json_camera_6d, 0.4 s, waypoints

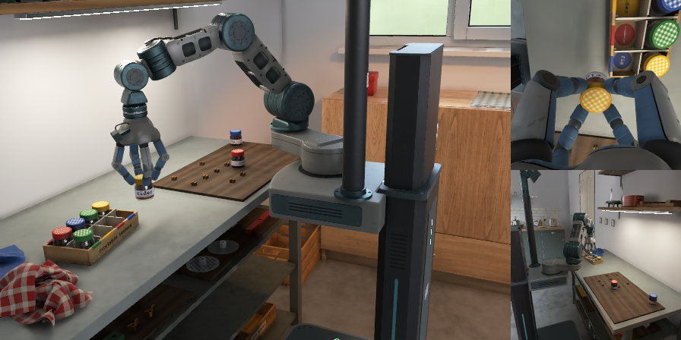R -291 17 1382, 4 95 32, -46 -27 84, 38, tips 0 -29 156, 29 0 156, 0 28 157, -29 0 156. Base. Camera 592, -3 -95 -32
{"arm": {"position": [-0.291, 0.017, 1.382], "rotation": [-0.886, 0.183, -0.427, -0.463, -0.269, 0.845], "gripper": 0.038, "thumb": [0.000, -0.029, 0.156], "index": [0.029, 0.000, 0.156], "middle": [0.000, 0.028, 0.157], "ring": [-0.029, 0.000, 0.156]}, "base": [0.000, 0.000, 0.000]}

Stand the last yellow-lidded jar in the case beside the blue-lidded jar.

{"arm": {"position": [-0.389, 0.064, 1.278], "rotation": [-0.876, 0.180, -0.448, -0.482, -0.266, 0.835], "gripper": 0.024, "thumb": [0.000, -0.016, 0.151], "index": [0.009, 0.000, 0.148], "middle": [0.000, 0.007, 0.147], "ring": [-0.009, 0.000, 0.147]}, "base": [0.000, 0.000, 0.000]}
